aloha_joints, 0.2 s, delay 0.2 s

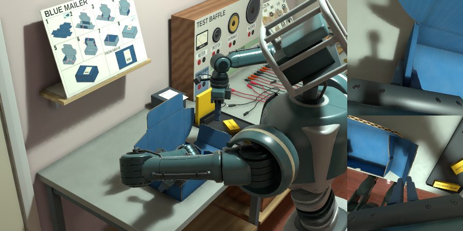R joints 98 51 -99 104 102 -83 24, 441 -209 971, -7 12 -99, 46 -88 -14, 9. L joints 81 31 -114 114 36 -70 100, 457 98 824, 53 0 -85, -1 -100 0, 10. Torso joints 396. Base. Camera -376 1104 1858, 53 -68 -50, -79 -61 -1
[1.419, 0.540, -1.992, 1.984, 0.633, -1.218, 1.750, 0.09, 1.705, 0.893, -1.729, 1.815, 1.773, -1.449, 0.419, 0.08, 0.396, 0.000, 0.000, 0.000]

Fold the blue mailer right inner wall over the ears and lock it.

[1.390, 0.533, -2.013, 1.962, 0.572, -1.212, 1.776, 0.09, 1.703, 0.991, -1.754, 1.786, 1.789, -1.388, 0.589, 0.09, 0.396, 0.000, 0.000, 0.000]
